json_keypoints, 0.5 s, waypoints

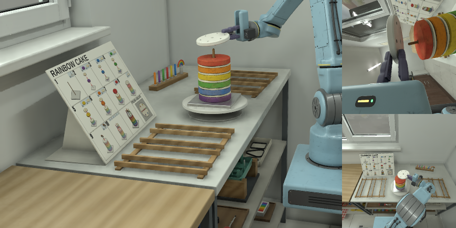R 434 -133 256, 63 77 -6, -5 -5 -100, 14. Base. Camera -19 1576 570, 35 -88 -31, -94 -35 -5
{"arm": {"points": [358.3, -225.1, 263.5, 435.2, -131.9, 272.9, 433.6, -133.5, 238.6]}, "base": [0.0, 0.0, 0.000]}

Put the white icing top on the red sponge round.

{"arm": {"points": [361.8, -204.3, 256.6, 428.2, -103.6, 268.2, 427.2, -104.6, 235.4]}}
